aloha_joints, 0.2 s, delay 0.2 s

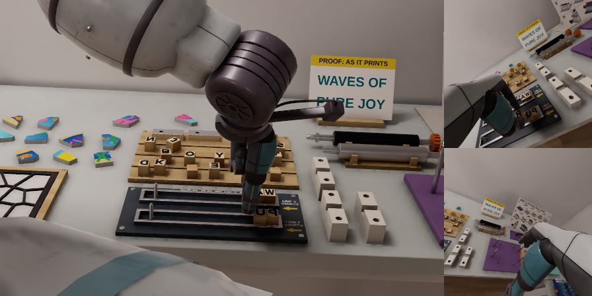R joints 128 63 -62 101 -105 89 -146, 774 -385 313, 0 0 -100, 100 0 0, 119, tips 21 -14 152, 30 130 154, 6 130 155. L joints 150 16 -117 109 71 -80 119, 733 -51 60, 1 0 -100, -91 -42 0, 6, tips 22 -40 153, 24 -78 154, 9 -56 78. Torso joints 281. Camera 26 -273 502, 84 32 -45, 37 -93 5
[2.611, 0.286, -2.047, 1.895, 1.238, -1.397, 2.084, 0.05, 0.022, -0.040, 0.153, 0.024, -0.078, 0.154, 0.009, -0.056, 0.078, 2.239, 1.104, -1.079, 1.762, -1.838, 1.559, -2.548, 1.00, 0.021, -0.014, 0.152, 0.030, 0.130, 0.154, 0.006, 0.130, 0.155, 0.281]

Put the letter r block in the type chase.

[2.600, 0.282, -2.056, 1.896, 1.223, -1.399, 2.092, 0.00, 0.022, -0.050, 0.150, 0.025, -0.068, 0.151, 0.009, -0.056, 0.078, 2.239, 1.104, -1.079, 1.761, -1.838, 1.558, -2.549, 1.00, 0.021, -0.014, 0.152, 0.030, 0.130, 0.154, 0.006, 0.130, 0.155, 0.281]
